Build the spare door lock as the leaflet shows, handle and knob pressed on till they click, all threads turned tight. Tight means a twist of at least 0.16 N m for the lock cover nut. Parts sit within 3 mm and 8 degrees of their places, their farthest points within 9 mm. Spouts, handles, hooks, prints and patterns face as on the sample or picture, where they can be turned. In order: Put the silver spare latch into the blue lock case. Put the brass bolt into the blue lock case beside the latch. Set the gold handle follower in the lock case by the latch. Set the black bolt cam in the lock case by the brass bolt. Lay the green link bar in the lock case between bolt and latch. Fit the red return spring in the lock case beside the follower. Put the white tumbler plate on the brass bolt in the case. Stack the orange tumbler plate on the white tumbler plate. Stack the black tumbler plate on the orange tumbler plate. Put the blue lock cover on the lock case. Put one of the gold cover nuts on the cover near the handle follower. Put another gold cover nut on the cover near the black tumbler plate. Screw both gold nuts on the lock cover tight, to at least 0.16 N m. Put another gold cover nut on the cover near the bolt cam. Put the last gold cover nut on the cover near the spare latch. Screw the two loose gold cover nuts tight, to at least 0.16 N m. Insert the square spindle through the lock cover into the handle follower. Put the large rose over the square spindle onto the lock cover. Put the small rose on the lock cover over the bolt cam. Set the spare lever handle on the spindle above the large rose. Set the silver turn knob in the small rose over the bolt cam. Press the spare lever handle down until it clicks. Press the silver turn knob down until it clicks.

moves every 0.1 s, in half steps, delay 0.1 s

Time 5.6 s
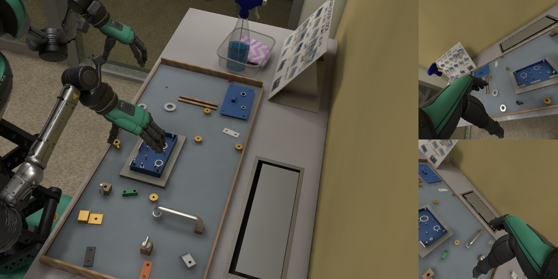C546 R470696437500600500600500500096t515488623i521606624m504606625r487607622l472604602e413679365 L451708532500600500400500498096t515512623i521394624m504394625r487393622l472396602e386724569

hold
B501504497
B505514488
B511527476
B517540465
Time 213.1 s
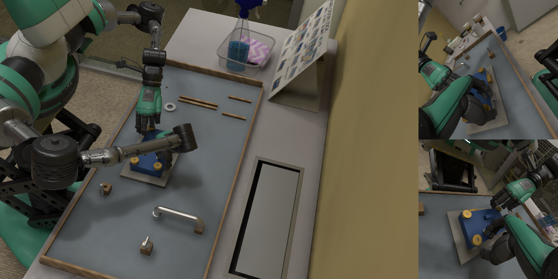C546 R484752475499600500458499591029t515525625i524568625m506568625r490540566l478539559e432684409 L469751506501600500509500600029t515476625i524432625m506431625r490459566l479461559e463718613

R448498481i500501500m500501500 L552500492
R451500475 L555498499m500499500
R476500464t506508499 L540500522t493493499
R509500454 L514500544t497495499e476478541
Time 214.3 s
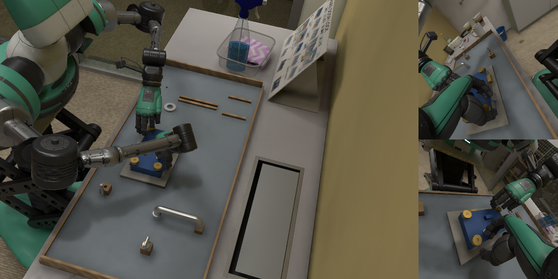C546 R485752474498600500458499591029t515524624i524569625m506568625r490540566l478539559e432684409 L469752507501600500509500600029t515476624i524432625m506431625r490459566l479461559e463718613

R450498480i500501500 L551498494m500499500
R451500477t505503500 L555498499
R476500464t506507500i500501501 L539500520t494493499
R509500454t504506500 L513500542t498496499
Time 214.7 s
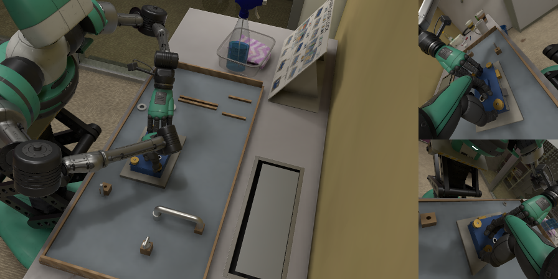C546 R475752471499600500458500591032t514522624i523569625m506569625r490540566l478539559e424683403 L479751505501600500509500600031t515477625i524431625m506431625r490459566l479461559e465719609

R533498475t500501500 L482500538t500499500
R544500505 L458500520
R554500519 L444502510t501501500
R551500524m499492498 L446502505i500506499e490490514
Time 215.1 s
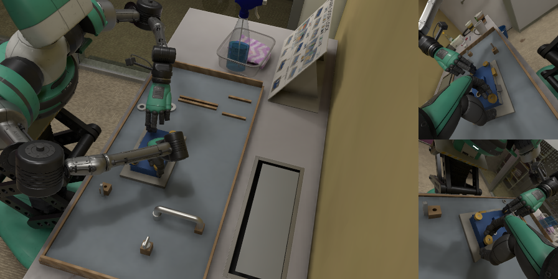C546 R480752467499600501458499591033t516525624i523570626m507576627r490540566l478539559e426684403 L476751511501600500509500600032t514475624i524425626m506431625r490459566l479461559e461717615

R526498537i499494499m499494498 L461504480
R493500545i499492499m500499500 L486504456i500501500m500505499
R467500525i500497499 L515500460
R454500496i500500499 L539498479m500501500
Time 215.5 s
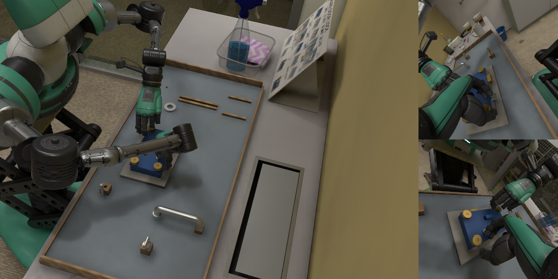C546 R484752475499600500458499591029t515525624i524568625m506568625r490540566l478539559e432684409 L469752506501600500509500600030t515476624i524431625m506431625r490459566l479461559e463718613

R448498481i500501500m500501500 L553498493m500499500
R451500475 L555498499
R476502464t506507500 L537500520t494493499
R509500454 L513500542
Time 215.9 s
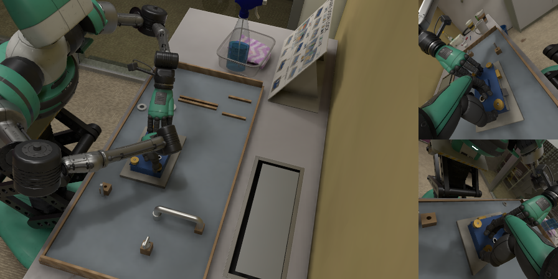C546 R475752470499600500458500591032t514522625i524569625m506569625r490540566l478539559e424683403 L479751505501600500509500600031t516477624i524431625m506431625r490459566l479461559e466719609

R533498475t501501500 L483500540t500499500
R544498505 L459498521
R552500521t499500500m499495499 L444502510
R551500522m499491498 L446504505
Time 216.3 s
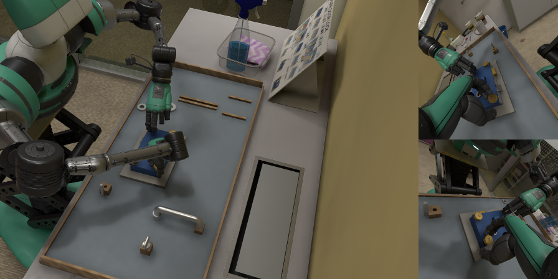C546 R480752467499600501458499591033t516525625i524569625m507576627r490540566l478539559e426684404 L476751511502600500509500600032t515475624i523426626m506431625r490459566l479461559e461717615

R532500524m500493499 L461506493m501504500
R507502525i499493499m500499500 L482506481m501504500
R495500517m500501501 L495500481
R496498506i500499500m500502500 Lm500501500
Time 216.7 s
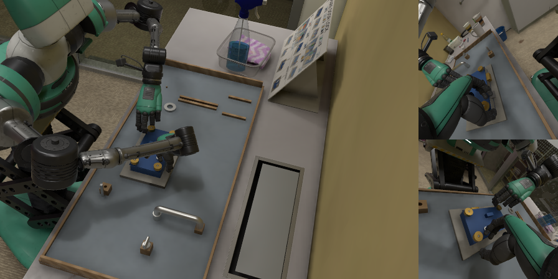C546 R486752472498600500458499591029t515525625i524569625m506568625r490540566l478539559e432684409 L469752509501600500509500600030t515476624i524431625m507431625r490459566l479461559e461718615

Ri500501500 Lm500499500
hold
R499500503 L499500498
R494500513 L498500488
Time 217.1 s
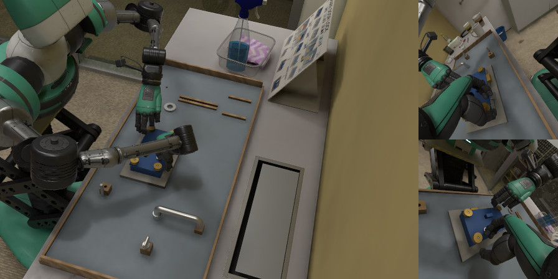C546 R486752473499600500458499591030t515525625i524569625m506569625r490540566l478539559e431684409 L469751508501600500509500600030t515476624i524431625m507431625r490459566l479461559e462718614

R488500519 L500500477e518504479
R473498508 L520500480
R458500490 L543498489
R450498480 L553498493
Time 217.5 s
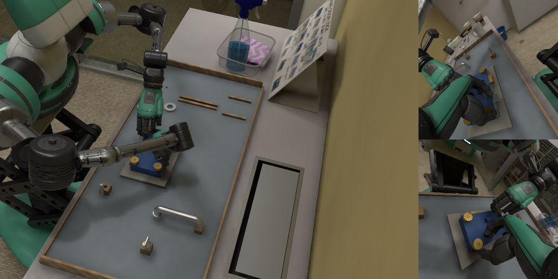C546 R482752474499600500458500591030t513524625i524569625m506569625r490540566l478539559e431684408 L471752505501600500509499600030t517476624i524431625m507430625r490459566l479461559e464719610

R451500475t505501500 L555500499
R476502462t507506499 L537502520t494494499
R509502454t504505499 L514500544
R533498475t500502500 L483498540t500499500
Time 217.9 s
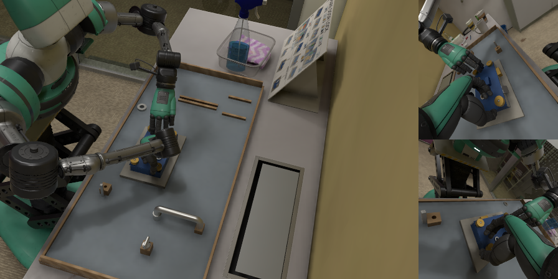C546 R475752469499600500458500591031t515523625i524569625m506569625r490540566l478539559e423683402 L480752506501600500509499600031t515476624i524431625m507430625r490459566l479461559e465719610

R544498505t499500500 L458498520
R552500519 L443502508
R551502524m499492498 L446506503
R526504535i499497500 L463506480m500504500
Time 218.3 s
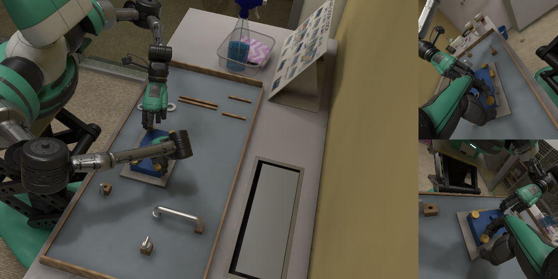C546 R484752468498600501458499591032t515525624i525573626m506571625r490540566l478539559e428684405 L472751511502600499509501600031t515475624i524431625m506427625r490459566l479461559e460716616

R495504544i499495500m500499500 L486504456m500504500
R467500527m500501501 L515500460m500501500
R454498497i500499500 L540498481
R448498481i500501500 L552498492
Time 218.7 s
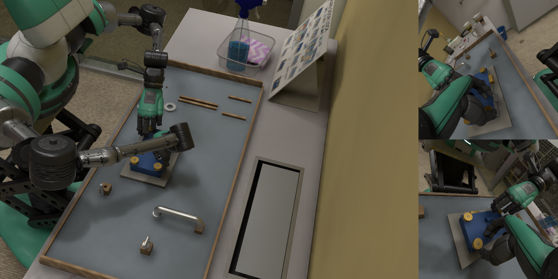C546 R482752474499600500458500591030t514524624i524568626m506569625r490540566l478539559e431683408 L471752505501600501509499600030t517476624i524431625m506431625r490459566l479461559e464720610

R451502475i500501500 L555500499e508494493
R477506461t506502501 L540502522t494495499
R510506452t506502501 L515502541
R533500475t501500500 L482500538t500499500
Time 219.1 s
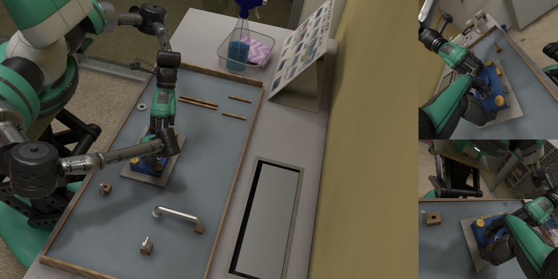C546 R476752468499600500458500591030t515524625i524569626m506569626r490540566l478539559e423683402 L480752507501600501509499600030t514476624i524431625m506431625r490459566l479461559e465719610

R543498506 L456498520t501500500
R552498521m499496499 L444500510
R553500523t499500500m498492498 L446506503
R528502535i499496499m499493498 L460506478
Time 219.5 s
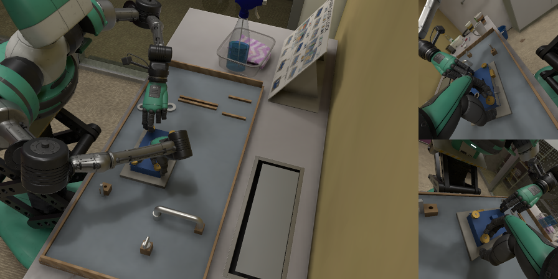C546 R484752469498600501458499591034t516524624i525575626m506571626r490540566l478539559e428684405 L472751511502600499508501600031t515475624i524431625m506427626r490459566l479461559e460716616

R495502544i498493499m500499499e510502509 L484504457m500504499
R467498527m500501500e487500488 L515498460m500501500
R454498497i500499500 L540498481
R448498481i501501500 L553500493
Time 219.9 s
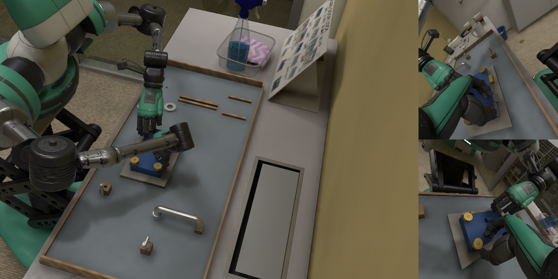C546 R482752474499600500458499591030t514524624i523568625m506569625r490540566l478539559e431684408 L471751505501600500509499600030t516476624i524431625m506431625r490459566l479461559e464719610

R451502475 L555500499
R477506461t507503500i500501500 L542506523t491499500
R511504454t505502500 L516504543t493500500
R533498475t501501500 L483500540t499500500
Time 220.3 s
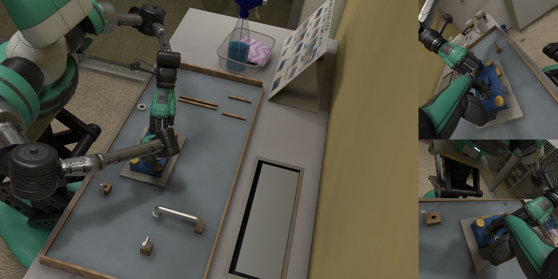C546 R476752468499600500458500591030t515524624i524569625m506569625r490540566l478539559e423684402 L480752507501600501509499600029t515476624i524431625m506431625r490459566l479461559e465719610

R543498506t499500500 L456498520e481482528
R552500519 L443500508t502500500
R553500523m499492498 L448506502
R526502535m500494499 L452506479m501502499
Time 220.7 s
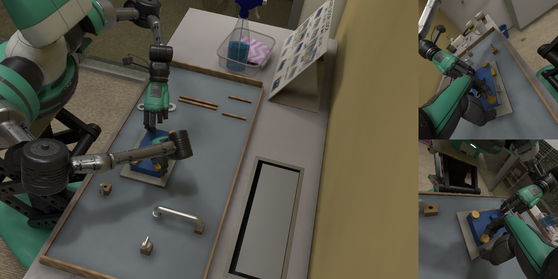C546 R484752468498600501458499591033t515525624i525574626m506571625r490540566l478539559e428684405 L473751511503600499508501600032t515476624i524430625m504428626r490459566l479461559e460716616

R491504546i499495500m500499500 L479506459m501503500
R467500527 L513500461m501501500
R456500497i500499500 L539498479
R450500480m500501500 L553498493
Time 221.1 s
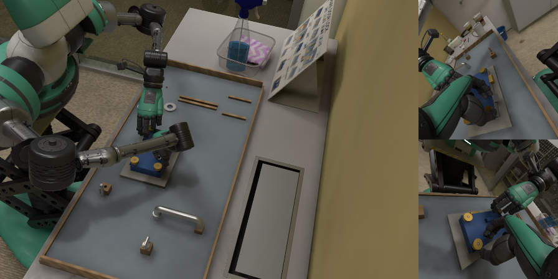C546 R482752474499600500458500591029t514524624i524569626m506568625r490540566l478539559e431684408 L471752505501600500509500600030t516476624i524431625m506431625r490459566l479461559e464719611

R450500474i500501500 L555500499
R476504462t508503500 L540506522t493499500
R509506454t506502500 L516504543
R533500475t501501500 L483498540t499500500
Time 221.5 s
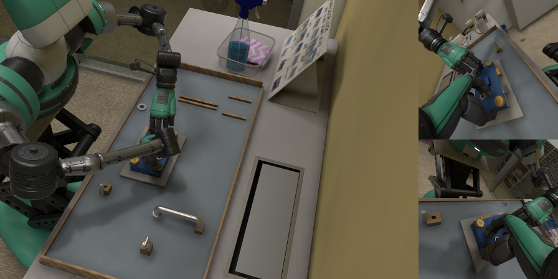C546 R476752468499600500458500591030t516524624i524569626m506569625r490540566l478539559e423683402 L480752507501600501509499600030t515476624i524431625m507431625r490459566l479461559e465719610

R544498505t499500500 L456498520t501500500
R552498519 L441500509
R550500520m499492498 L448508504
R512508515499500498500m500493499 L475514490m501504499
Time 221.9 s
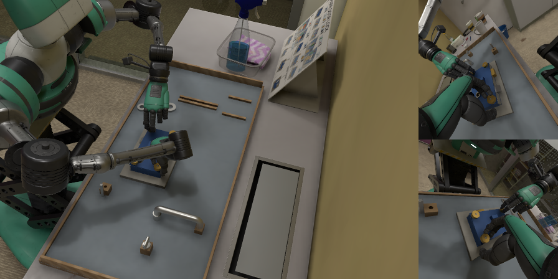C546 R484752468498600501458499591034t515524624i526576626m506571625r490540566l478539559e428684405 L473751511502600499508501600032t515475624i524430625m505427626r490459566l479461559e460716616

R472514510499498498500i498492499m500499500 L518520479503500503500m501504500
R465510504i499494499 L529512479
R485502501500498500500
Ri500500499
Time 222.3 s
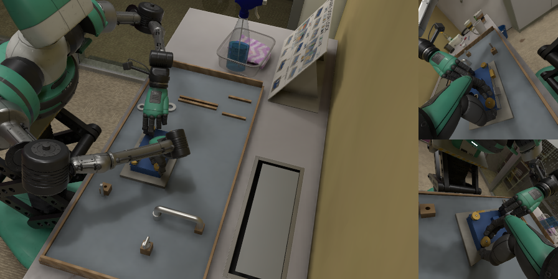C546 R481754470499600500457499590029t515524624i523567625m506569625r490540566l478539559e428685405 L474753508501600501508499600029t515475624i524431625m507431625r490459566l479461559e462719613

Ri500501500 Lm500499500
Rt500502500i501498500m500498500 Lt500498500i500502500m500503500
Rt500505500m500495500 Lt500496500i500504500m500505500
Ri500497500 Lt500496500i500504500m500505500
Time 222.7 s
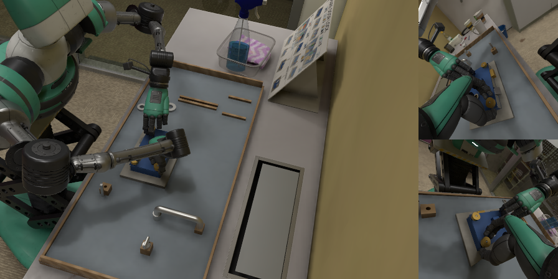C546 R481754470499600500457499590027t515525624i524566625m506568625r490540566l478539559e428685405 L474753508501600501508499600027t515474624i524432625m507433625r490459566l479461559e462719613

Rt500505500i500497500m500495500 Lt500496500i500505500m500505500
Rt500504500i500497500m500495500 Lt500496500i500505500m500503500
Rt500499500i500497500m500495500 Lt500501500i500505500m500500499
Rt500507498i499498500m500497499 Li500505500
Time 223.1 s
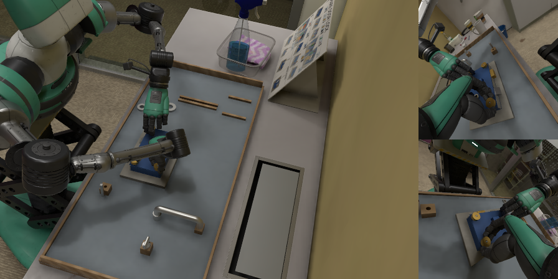C546 R481754470499600500457499590020t515529625i524563625m506563626r490540566l478539559e428685405 L474753508501600500508499600019t515471625i524438625m507436626r490459566l479461559e462719613

Rt502522493i498492498m499491496r500500498l501500498 Lt501486496i499506498m499509497r500500499
Rt504535485i498486494m499485492r500500497 Lt502474491i498511495m499514495r500500497l500500497
Rt504538482i498483493m499483491r500500497l501500497 Lt502476492l501500497
Ri497482493m499482491r500500497 Lt502473490i498512495m499514494r500500497
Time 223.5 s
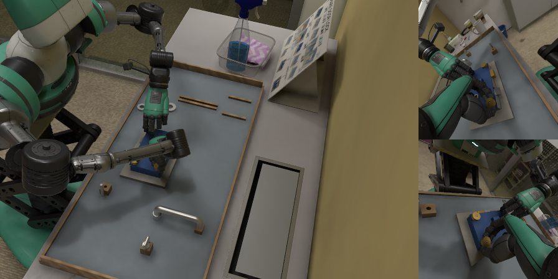C546 R481754470499600500457499590016t516531624i524562625m506562625r490540564l479539558e428685405 L474753508501600501508499600016t515470624i524440625m506438625r490459564l478461557e462719613

Rr500500497l501500498 Lt502474490r500500497l501499498
Rr500500497l500500498 Ll500500498
Rr500500497l500500498 Li497511496r500500497l500500498
R501500502500502500500 L500500500500502500500l500500498
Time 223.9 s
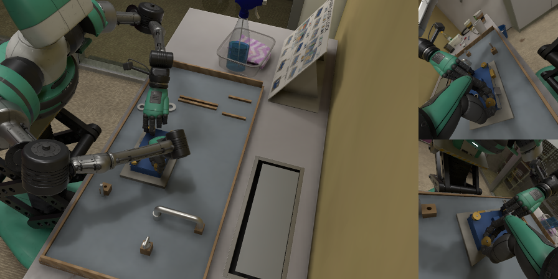C546 R481754470499600500457499590015t516532624i523562625m503561625r490540560l479539555e428685405 L474753508501600501508499600015t515469624i524440625m505438625r490459561l479460555e462719613

R501500502500512500500t503536483r500501497l500501498 L500500500500512500500t502474490r500499497l500499498
R501500502500522500500 L502500499500522500500e508496493
R501500502499536498500 L502500499500536500500
R501500502499546498500t503536483r500501499l500501499 L502500499500546500500t501472488i498513495m500514493r500499498l500499498
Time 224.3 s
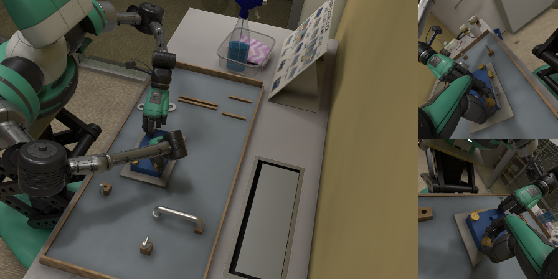C546 R481754470498600500467499594014t515532624i523562625m503559624r490541557l479540552e426684404 L474753508501600501519499598015t517469624i523439625m505439625r490459558l478459552e463719612

R501500502500552500500 L500500500500552500500t500468486i498515494m500515493
R501500502502552499500 L500500500500552500500t499465484i498518493m500516492
R503500503502552499500r499501499l500501499 L500498500500552500500t497465483i498519492m500516492r500499499
R503498503499552498500 L500498500500550500500t495465483
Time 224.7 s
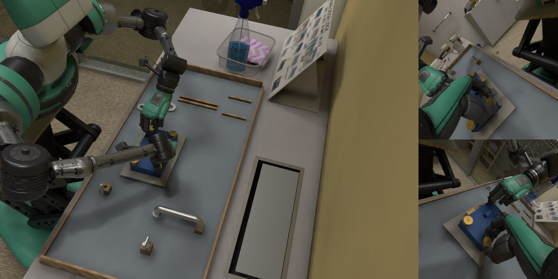C546 R480754470498600500502500600013t509533623i523560624m503560625r490541557l478541552e419682399 L474753508502600500553499585013t522468624i524439625m505441624r490458556l478458551e467720606

R505498502499546498500t512536483m502482491r500501499 L500498500498544501500t493466483
R506498500499536498500 L502498499500534500500t492467484i496516493
R506498500502522499500t516536483i497487494r500501500 L502498499500520500500t490468484m501515492
hold
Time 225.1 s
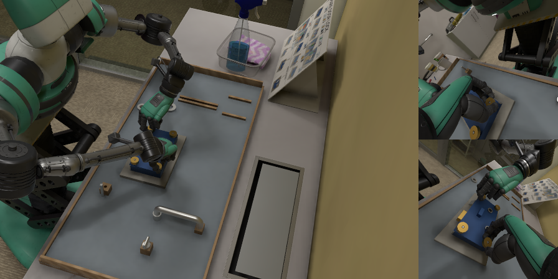C546 R480754470498600500530500596012t505533623i523558624m504561625r490542556l478542551e414678397 L474753508502600500574499567009t525465623i525441624m504442624r490457556l478458551e470722600

Rt518536483 Lt487469484m502515492
hold
Rt515528489i498490496m501485493 Lt491475489i497512495m501512494
Rt505510498i499496499m501495498 Lt495491498i498504499m499505498
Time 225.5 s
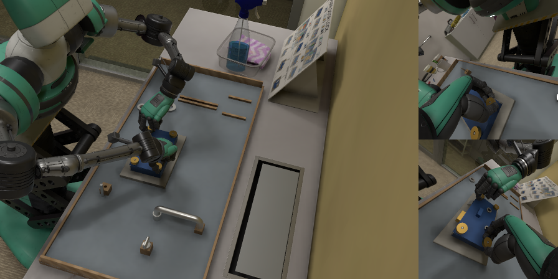C546 R480754470498600501531500595012t506533623i524558624m504561625r490543556l478542551e413678397 L475753508501600500575499566010t525466623i525441624m506441624r490457556l478458551e470722599

Rt499500500i499500500m499500500 Lt499500500i499500500m498500500
Rt499499500i499501500m499501500 Lt499501500i500499500m499499500
Rt500499500i499502500m499502500 L500500500t499501499i500499499m499498499
Rt501499500i500502500m500502500 Lt499501499i500498499
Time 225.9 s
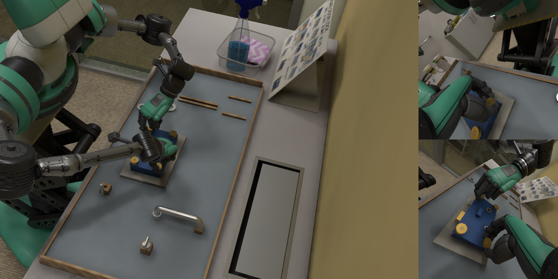C546 R480754470498600501531500595017t505530623i524561625m504563625r490543556l478542551e414678397 L474753508502600500575499566014t526468623i525438625m504440625r490457556l478458551e471722599

Rt502494500i500505500m500506500r500499501l500499501 Lt497506500i500495500m500494500r500501501l500501501
Rt506493500i500508500m501505500r500500503 Lt492508501i500492501m501491501r500503503
Rt507495500m502504500r500499504l501498505 Lt490507501i499494501m502493501r500502506l500501504
Rt506499500i500503500r500498507l501499503 Lt493503501i499498501m502497501
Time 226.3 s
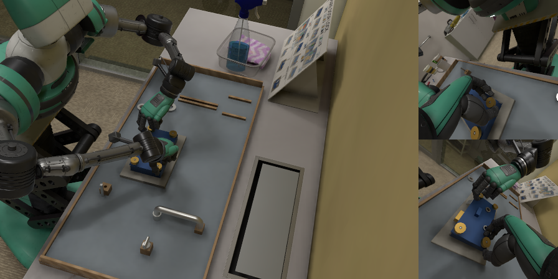C546 R481754470499600501532500595029t509524624i524568625m504568625r490542558l478541552e414678397 L475753508502600500575499566027t521474624i525432625m504432625r490459558l478459552e471722599

Rt504501501i500500501l501499505 Li499500500r500500503l501501506
Rm501500500r500499505l500499504 Lm501500500r500500502l501500503
Rr500500502l500499504 Lr500500502l500500503
Rr500500501 Lr500500502l500500502
